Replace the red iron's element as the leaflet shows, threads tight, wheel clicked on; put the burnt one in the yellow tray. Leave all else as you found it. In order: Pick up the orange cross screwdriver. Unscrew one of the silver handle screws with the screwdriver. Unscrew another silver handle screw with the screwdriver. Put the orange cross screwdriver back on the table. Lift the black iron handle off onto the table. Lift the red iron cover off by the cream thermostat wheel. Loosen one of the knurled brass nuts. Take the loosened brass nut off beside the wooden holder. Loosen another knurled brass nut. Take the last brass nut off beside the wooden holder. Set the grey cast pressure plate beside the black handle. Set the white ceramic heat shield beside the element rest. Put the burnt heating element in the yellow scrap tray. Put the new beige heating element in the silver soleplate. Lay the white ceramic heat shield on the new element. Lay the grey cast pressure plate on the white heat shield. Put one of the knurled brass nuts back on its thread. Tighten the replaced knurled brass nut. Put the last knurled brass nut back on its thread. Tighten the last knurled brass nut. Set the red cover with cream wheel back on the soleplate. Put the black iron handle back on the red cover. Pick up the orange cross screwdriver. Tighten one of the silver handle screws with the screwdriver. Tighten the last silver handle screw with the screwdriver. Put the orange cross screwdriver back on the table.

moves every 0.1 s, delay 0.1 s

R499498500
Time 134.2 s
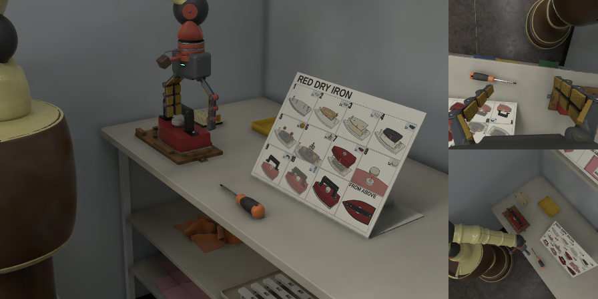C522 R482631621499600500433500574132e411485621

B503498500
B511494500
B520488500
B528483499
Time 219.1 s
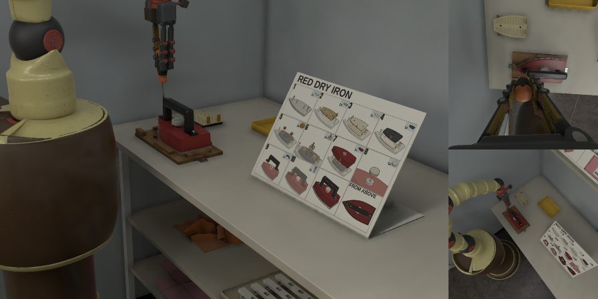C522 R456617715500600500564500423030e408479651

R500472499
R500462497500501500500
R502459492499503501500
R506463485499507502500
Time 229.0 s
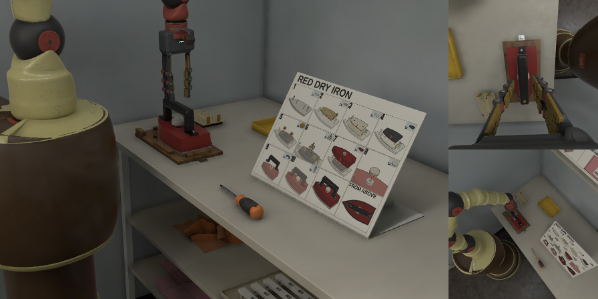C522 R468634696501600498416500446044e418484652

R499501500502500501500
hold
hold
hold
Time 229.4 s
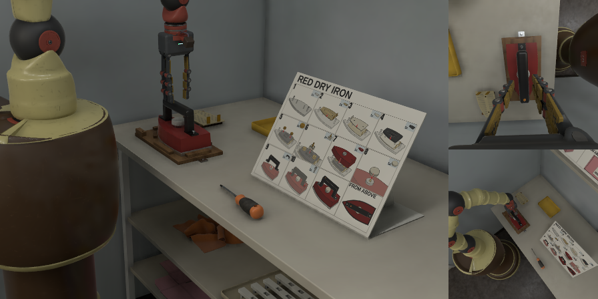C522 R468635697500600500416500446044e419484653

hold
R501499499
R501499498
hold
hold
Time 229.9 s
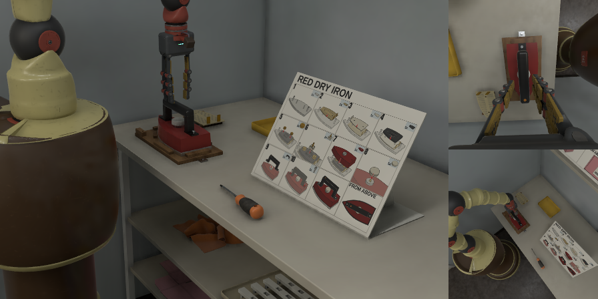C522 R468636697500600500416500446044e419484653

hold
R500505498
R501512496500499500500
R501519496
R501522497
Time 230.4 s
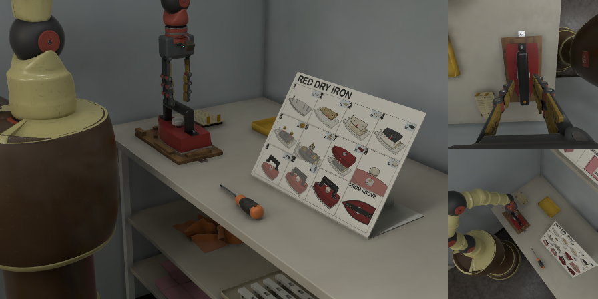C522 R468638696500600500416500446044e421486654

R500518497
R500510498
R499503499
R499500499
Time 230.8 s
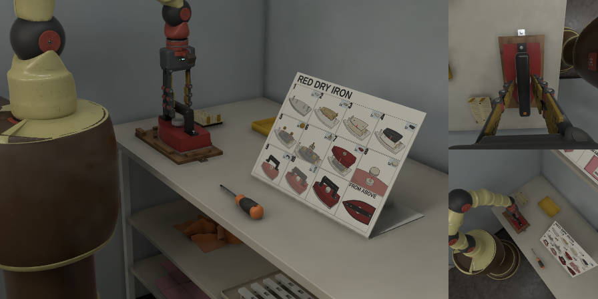C522 R468646696500600500416499446044e425489658

hold
R500499499500500500460
R500499499500500500460
R500498499500500500460
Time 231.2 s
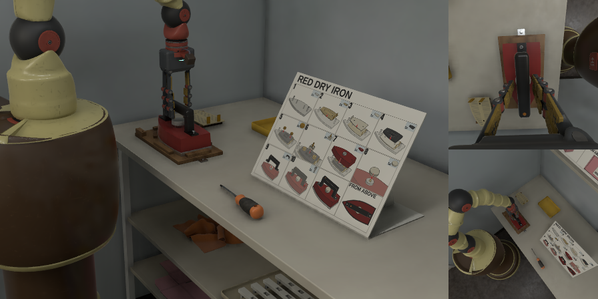C522 R468647696500600500416500446044e425490658

hold
R500498498500500500461
hold
hold
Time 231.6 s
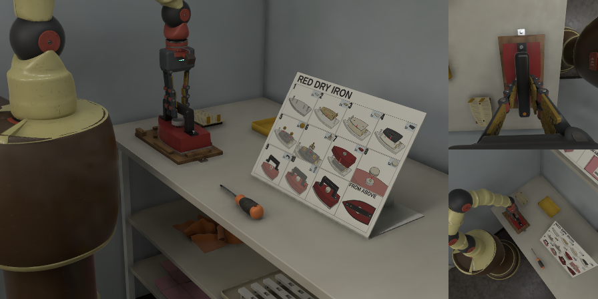C522 R468647696500600499416500446027e425489658

hold
hold
hold
hold
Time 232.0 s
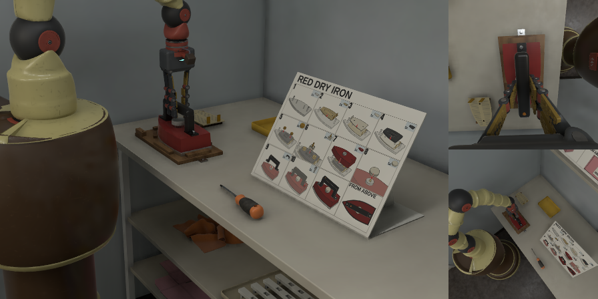C522 R468647696500600499416500446027e425489658

hold
R500494499
R499491499
R500492499
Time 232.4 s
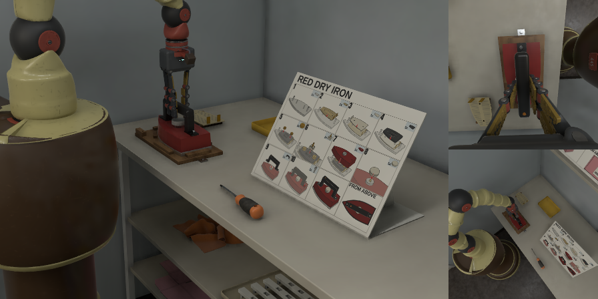C522 R468646696500600499416500446026e425489658

hold
R500498499
hold
hold
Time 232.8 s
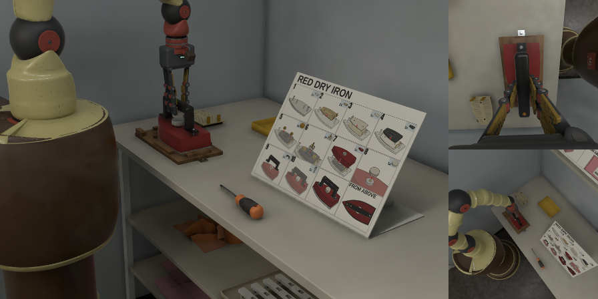C522 R468645696500600499416500446026e424488657

hold
hold
R500497498
hold
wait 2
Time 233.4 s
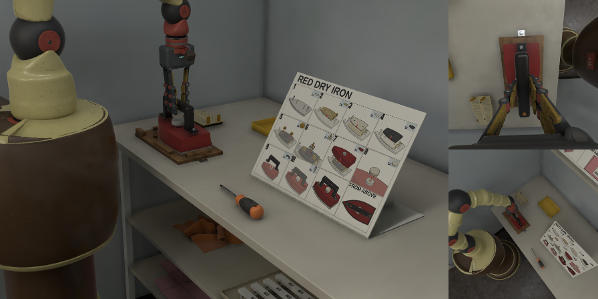C522 R468644696500600499416500446026e424488657

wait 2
R499492499
R500485498
R503476493
R508472486
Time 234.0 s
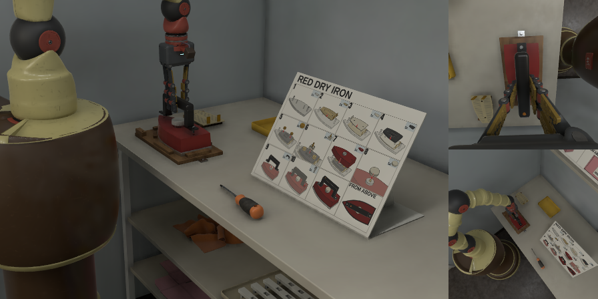C522 R468642696500600499416500446026e422487655

R516477473
R525486461
R531494454
R533498451
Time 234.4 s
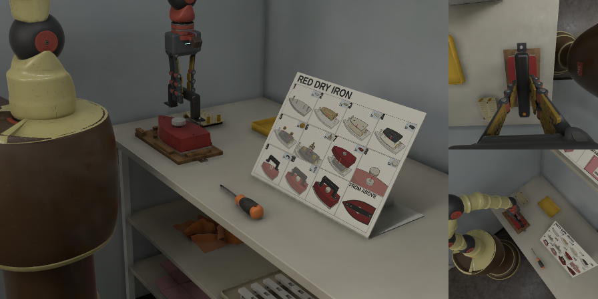C522 R476633683499600501416500446026e421483645

R532503450
R531507450
R530513452
R529519454
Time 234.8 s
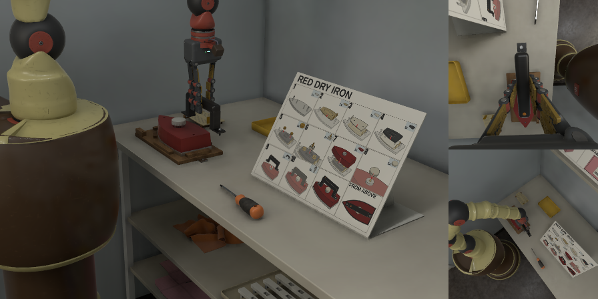C522 R489634664499600501416500446026e426484640

R527527456499501499500
R525532460
R519532469
R513528479
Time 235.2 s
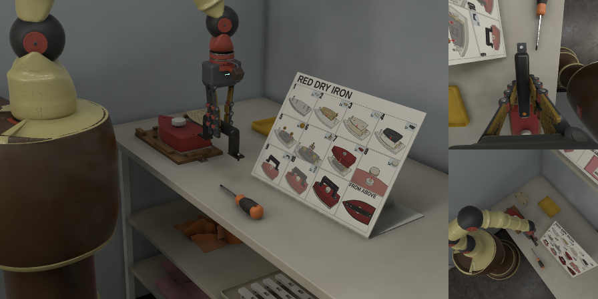C522 R501645646499600501416500446026e441491635

R506522490
R500516497
R498511500
R498506500
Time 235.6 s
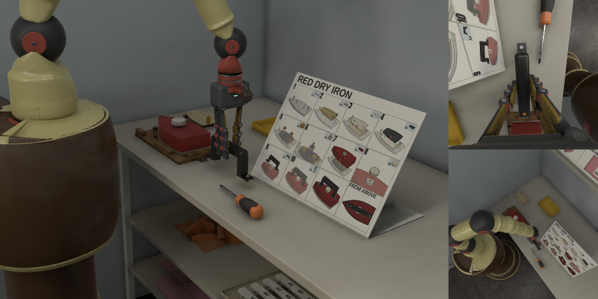C522 R505656640500600500415500447026e449497633

R499502500
R499499500
hold
hold
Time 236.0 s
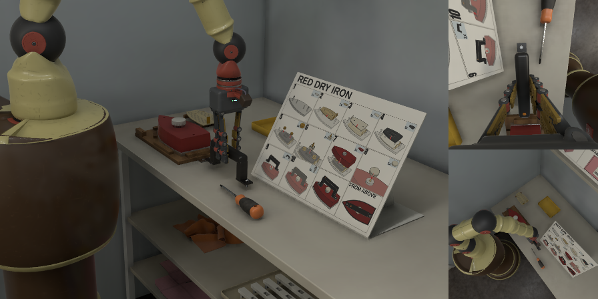C522 R505658640500600500416500446026e451499634

hold
hold
R499498501
R498498501
R498498501
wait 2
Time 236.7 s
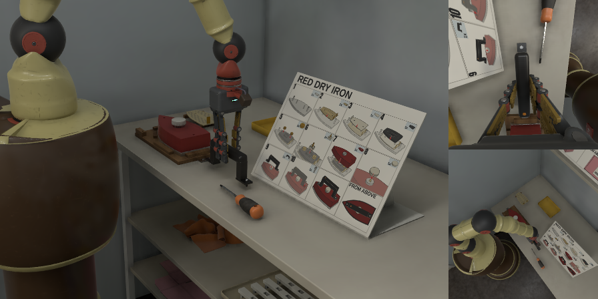C522 R504658640500600500416500446026e451499634

hold
R499499500
R499501500
R499502500
R499503500
R498504500
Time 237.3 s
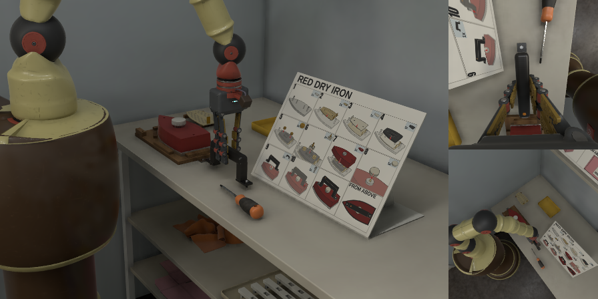C522 R505659640500600500416500446026e451500634

R498505500
R499504500
R499502500
hold
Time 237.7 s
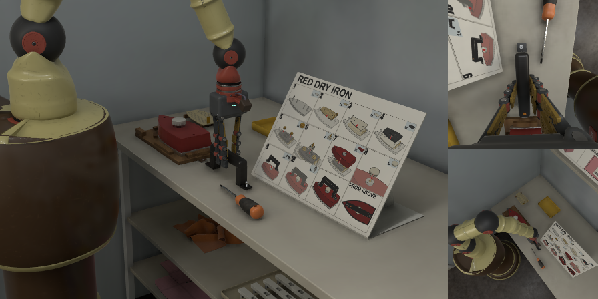C522 R504662640500600500416500446026e453501634

hold
hold
R499499500500500500517
hold
hold
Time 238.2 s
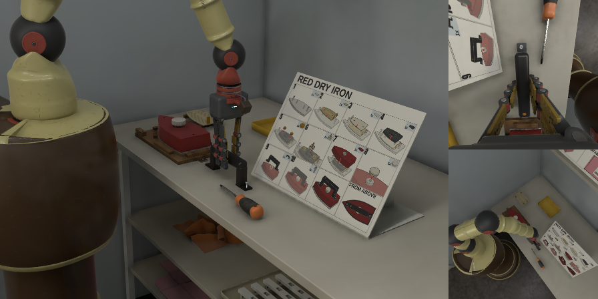C522 R504663640500600500416500447026e454502634

hold
hold
hold
hold
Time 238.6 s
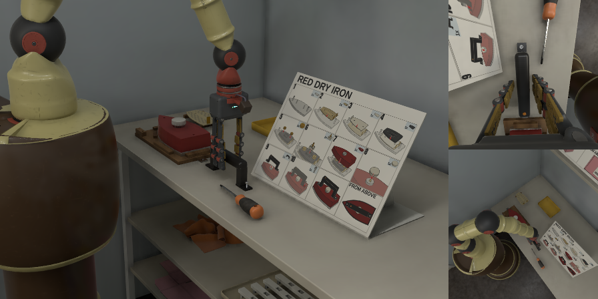C522 R505663640500600500416500446044e454502634

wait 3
R498492500
R498484500
R497473502
R494467507500500500512
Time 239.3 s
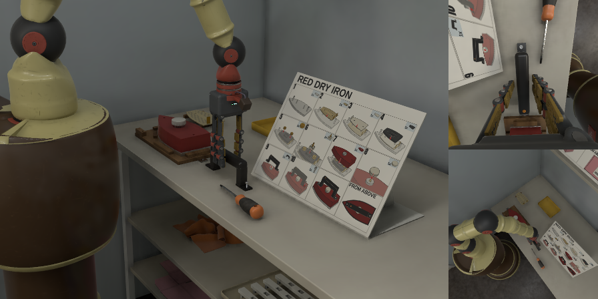C522 R504660640500600500416500446044e451500634

R487469519
R479476531
R472485542
R467491548
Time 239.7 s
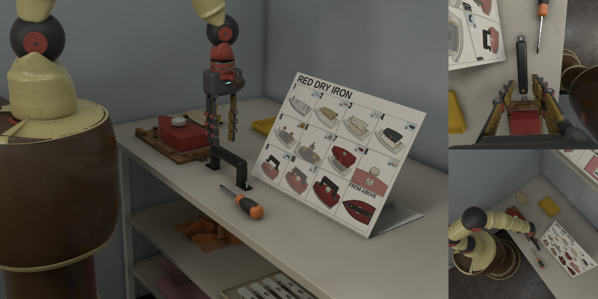C522 R499648648500600500416500447044e441492637

R465494551
R465493551
R465493551501499501500
R466493550
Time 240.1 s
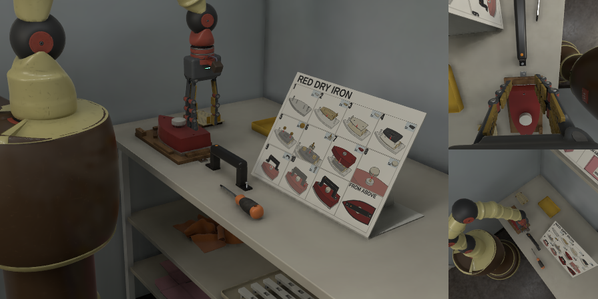C522 R485645669501600499415500447056e431488646

R467494548
R470495543
R478496532
R487497519
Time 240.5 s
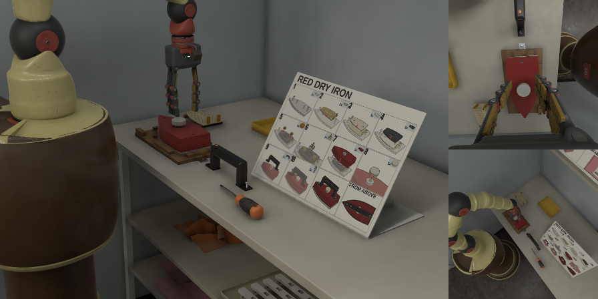C522 R472642690501600498416500446056e424487654

R494498508
hold
hold
hold
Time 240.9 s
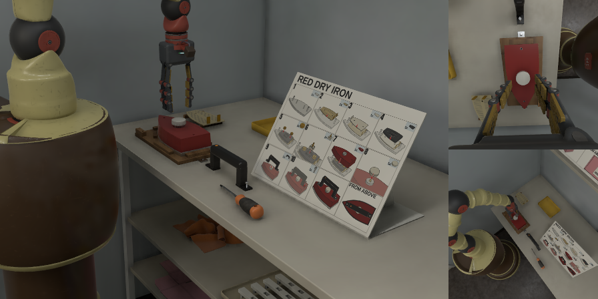C522 R468642696500600499416500446056e422487655

hold
hold
R501499498
hold
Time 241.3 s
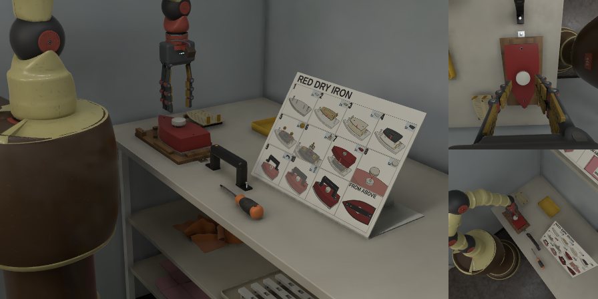C522 R468642696500600500416500446056e423487655

hold
hold
R500505499
R500512499
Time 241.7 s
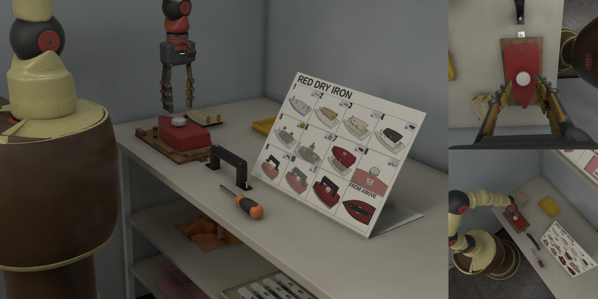C522 R469642695500600500416500446056e423487655

R500520500500499500500
R500522500
R499517499
R499509498
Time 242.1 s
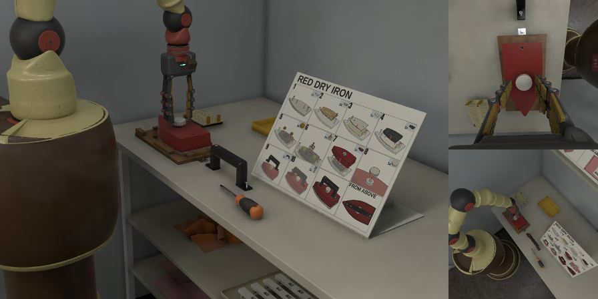C522 R469651696499600499416499445056e428491660

R499503499
hold
R500499499
R501498499500500500460
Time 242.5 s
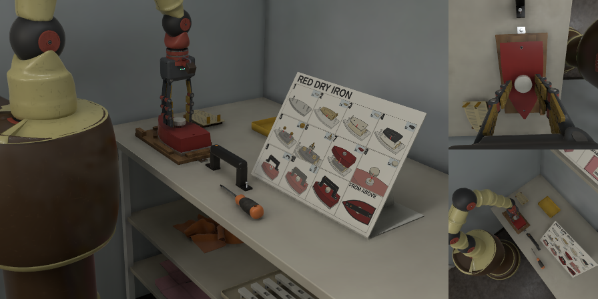C522 R468653696500600500416500445056e429493661

R500498499500500500460
R500499499500500500460
hold
hold
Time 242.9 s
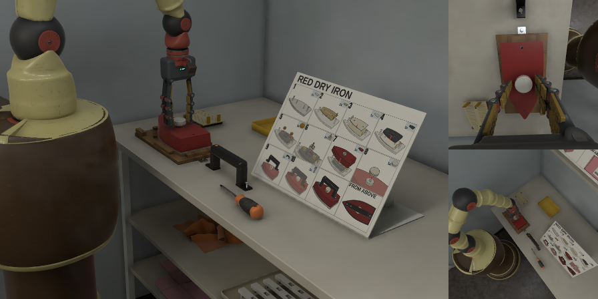C522 R469653696500600499416499445055e429493661

R500498498501500500460
R499498498501500500460
R499498499500500500460
hold
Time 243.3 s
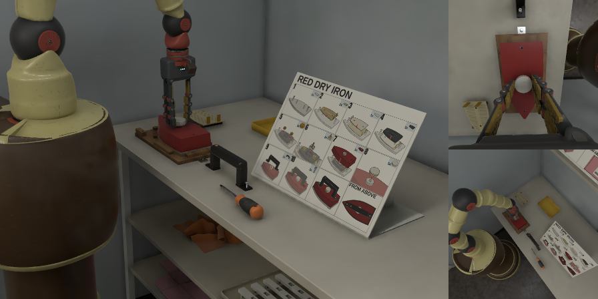C522 R469653696500600500416500445040e429493661

R500499499
hold
hold
R500491499
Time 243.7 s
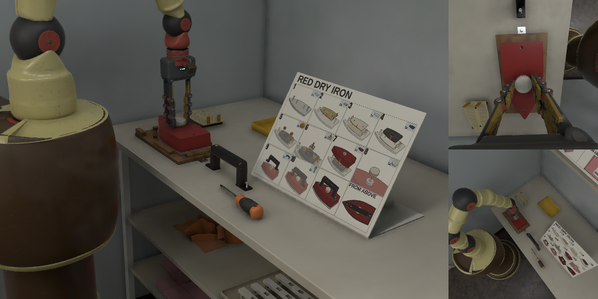C522 R469653696500600500416499445040e429493661

R500482499
R500470498
R502463498
R513465499
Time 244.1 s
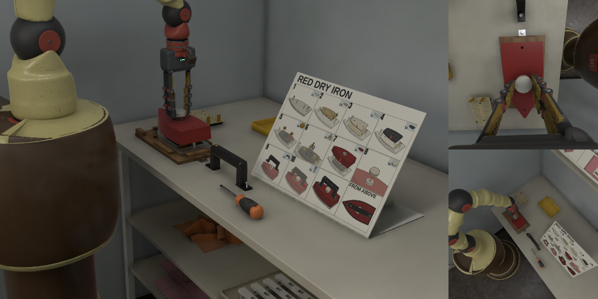C522 R469644696500600500416500445040e425489657

R528475500
R546491501
R558504500
R561513500500501499500
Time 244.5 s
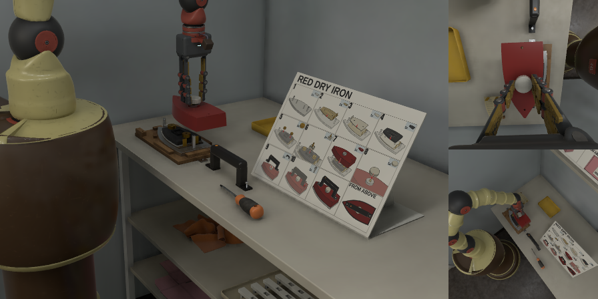C522 R483637696499600500416499445040e427487655

R561516499
R559518499
R557519499
R551521499
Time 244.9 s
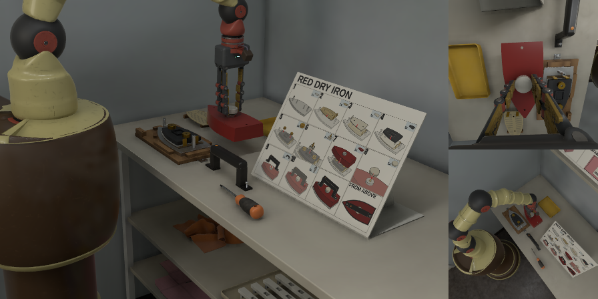C522 R510645696498600500416498446040e445498659

R542524500
R525523500
R511519500
R502512500
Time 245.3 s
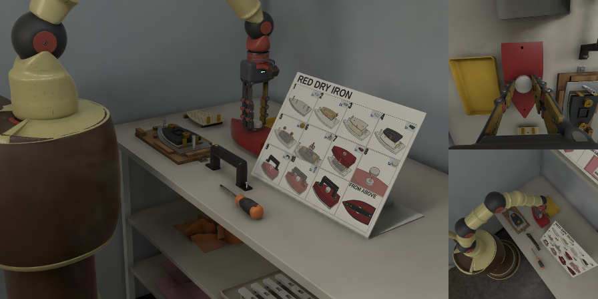C522 R526656696499600500416499446040e460510662

R499505500
R498501500
hold
hold
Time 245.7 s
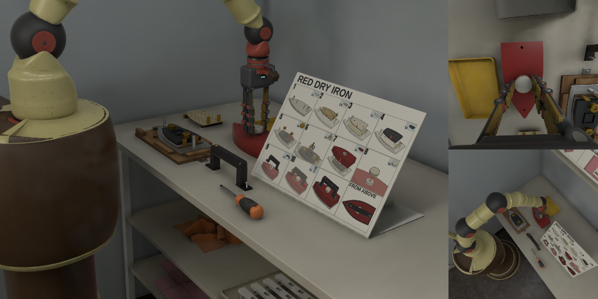C522 R526659696500600500416500446040e461512663

hold
R499499499500500500516
hold
hold
hold
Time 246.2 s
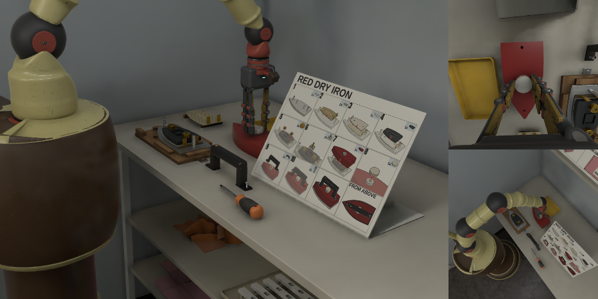C522 R526659696500600500416500446040e462512663

hold
hold
hold
hold
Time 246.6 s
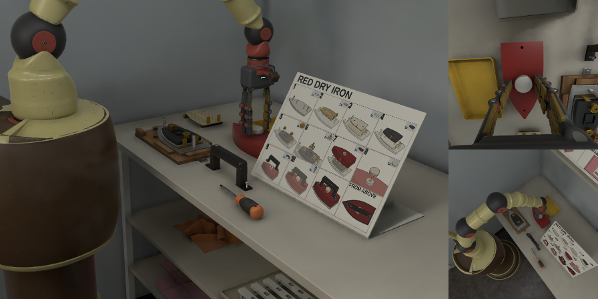C522 R526659696500600500416500446056e462512663

hold
hold
R498498500
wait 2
R499492500
R498486500500502500475
